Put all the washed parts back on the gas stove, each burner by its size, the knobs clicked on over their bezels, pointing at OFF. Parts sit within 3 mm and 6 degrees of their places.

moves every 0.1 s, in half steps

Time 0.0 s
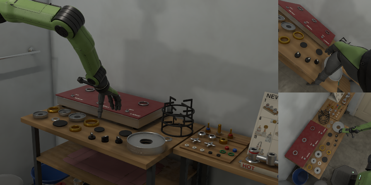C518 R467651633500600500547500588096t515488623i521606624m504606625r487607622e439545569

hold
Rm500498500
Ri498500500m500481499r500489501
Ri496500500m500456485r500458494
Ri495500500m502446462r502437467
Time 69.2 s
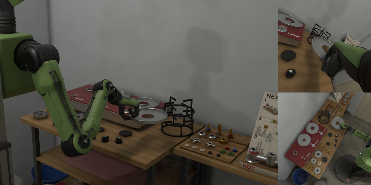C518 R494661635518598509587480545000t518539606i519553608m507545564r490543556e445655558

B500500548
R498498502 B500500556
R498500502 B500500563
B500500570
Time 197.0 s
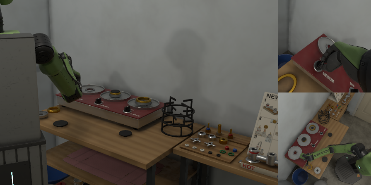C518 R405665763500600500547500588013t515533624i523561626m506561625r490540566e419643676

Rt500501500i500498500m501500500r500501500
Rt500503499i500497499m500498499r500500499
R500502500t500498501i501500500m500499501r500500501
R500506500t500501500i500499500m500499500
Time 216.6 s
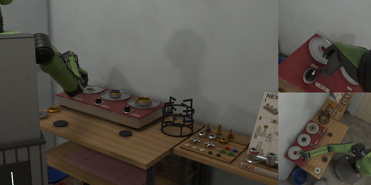C518 R415664770500600500556500583045t515517624i524577625m506577626r490540566e421637681

R491486491500498500500t500491500i499509500m500508500
R476472478500494498500t500483500i499517500m500517500
R452474458500486498500t500480500i500520500m500520500
R432488438500478498500t500486500i500513500
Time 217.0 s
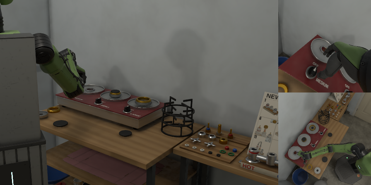C518 R410660766501600500552499585078t515501625i524594626m506593626r490540566e421639680

R418502426498470498500
R414510422498464498500
R412514422498462500500
R412514424500460500500
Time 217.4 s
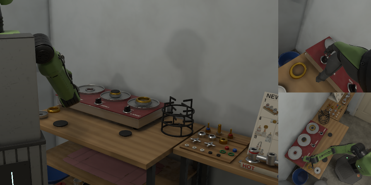C518 R393661750502600500530499595090t515494624i524599625m506599626r490540566e417648670

R414512426500460502500
R416514426498460502500
R421522427498460502500
R425532431498460502500
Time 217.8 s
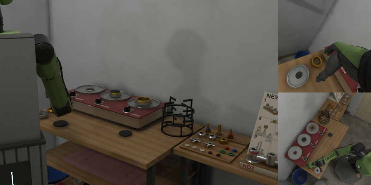C518 R376664735501600501501499600090t515494624i524599625m506599626r490540566e409656658

R438550444498466502500
R454564458498474502500
R474562476498484502500
R487546489500492500500
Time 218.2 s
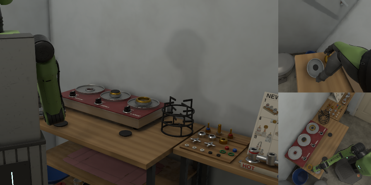C518 R366676726500600500482500598090t515494624i524599625m506599626r490540566e404661646

R496524496
hold
R498500500
R498498500500500500500
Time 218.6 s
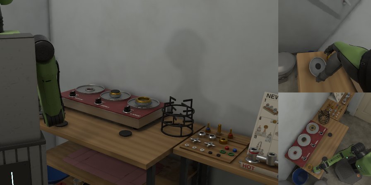C518 R366679726500600500481500598090t515494624i524599625m506599626r490540566e404662644

hold
hold
R500500500
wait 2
R500514500
R500530500
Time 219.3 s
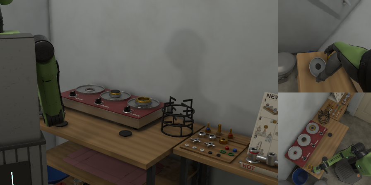C518 R366680726500600500480500598090t515494624i524599625m506599626r490540566e404662644

R500542500500498500500
R500546500
R500540500
R500530500t500504500i500496500m500497500
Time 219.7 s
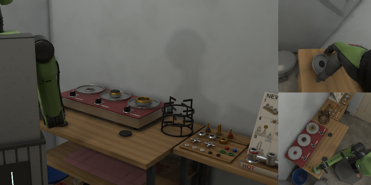C518 R366689726500600500479500598090t515494624i524599625m506599626r490540566e404663641

R500516500500500500500t500505500i500495500m500496500
R500508500t500504500i500496500m500496500
Rt500504500i500496500m500496500
Rt500499500i501500500m500495500
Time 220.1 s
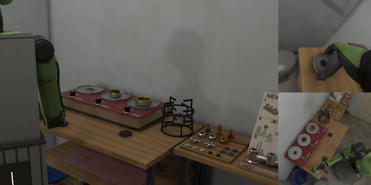C518 R366691726500600500479500598081t515499624i524594625m506594626r490540566e405663640

Rt500499500i500501500
Rt500511501i500495501r500500499
Rt501525501i499489501m500493500r500500497
Rt502534499i499485501m500487499
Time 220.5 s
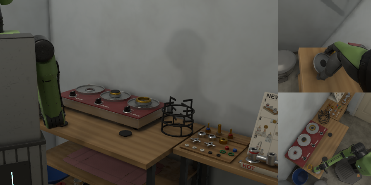C518 R366691726500600500479500598078t515500625i524593626m506593626r490540565e405663640

Rt502531498i499485500r500500497
Rm500486498r500500497
R500496500t501529498
R500480500r500500497
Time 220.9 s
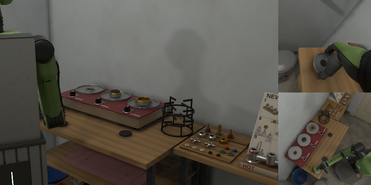C518 R366690726500600500479500598077t515501625i524593626m506593625r490540560e405663640

R500458500
R500432504502504500500r500501497
R505414510502508500500
R521408526500516500500
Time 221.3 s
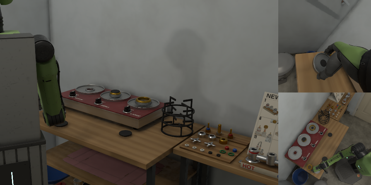C518 R366678727500600501482499598077t515501625i524593626m506593625r490541557e404662645

R536416545500524498500r500501499
R552436563500530496500
R564458576500534496500
R570472582500534496500
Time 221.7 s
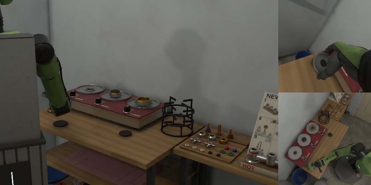C518 R378664741502600500505500600077t515501625i524593626m506593625r490542556e408655661

R572476583500534498500
R572478583500534498500
R572478581500532498500
R572478581500528498500
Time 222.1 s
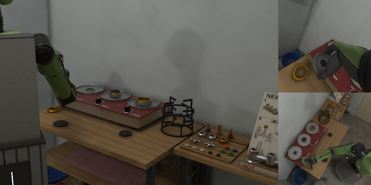C518 R391660756503600499526501596077t515501625i524593626m506593625r490542556e413646674

R574478581500526500500
R574476581502524500500
R576476579502522500500
R576478579500518502500
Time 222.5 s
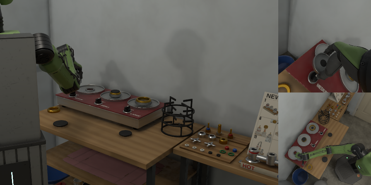C518 R409655775502600498545501589077t515501625i524593626m506593625r490542556e415635686

R576480579500514502500
R572488575502510502500
R567502566504506502500
R553526551504500502500
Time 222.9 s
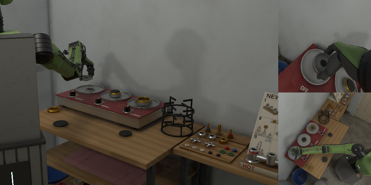C518 R423654790500600498551502586077t515501625i524593626m506593625r490542556e415621696

R538546535504498500500
R520550518504496500500
R507540507
R500520502
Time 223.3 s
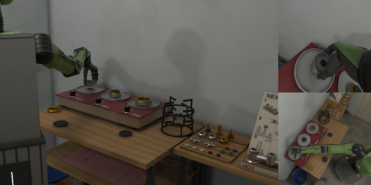C518 R427663793500600499549501587077t515501625i524593626m506593625r490542556e415617698

R498508498
hold
hold
hold
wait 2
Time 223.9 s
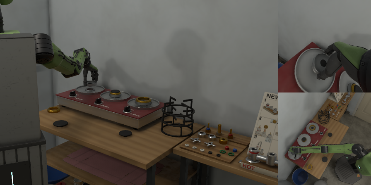C518 R427664793500600500549500587077t515501625i524593626m506593625r490542556e415617697

R498514498
R498530498502498500500
R498536498
R498528500500498500500t502522500i499489501m500489500r500501499
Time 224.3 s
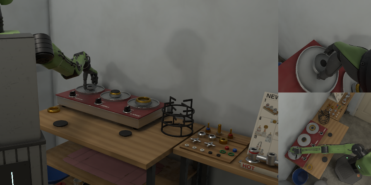C518 R427669793500600500548500588077t515501625i524593626m506593625r490542556e415619697

R498514500500498500500t500507500i500496500m500496500r500501500
R500504500t500499500i500501500m500501500r500499500
Rt500498500i500502500m500502500r500499501
Rt500497500i500503500m500503500
